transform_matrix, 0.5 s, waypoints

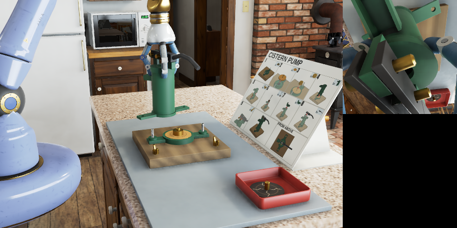R 514 209 1142, 2 -4 -100, 79 -61 4, 64, tips 0 -39 146, 36 19 147, -34 19 147. Base. Camera 193 -940 1377, 28 91 -30, 96 -29 -2
matrix: 0.615 0.789 0.025 0.514 0.789 -0.614 -0.038 0.209 -0.015 0.043 -0.999 1.142; gripper: 0.064; thumb: 0.000 -0.039 0.146; index: 0.036 0.019 0.147; middle: -0.034 0.019 0.147
base: 0.000 0.000 0.000

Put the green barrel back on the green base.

matrix: 0.806 0.592 0.016 0.526 0.592 -0.805 -0.050 0.115 -0.017 0.050 -0.999 1.148; gripper: 0.049; thumb: 0.000 -0.006 0.133; index: -0.007 -0.004 0.123; middle: 0.007 -0.004 0.123
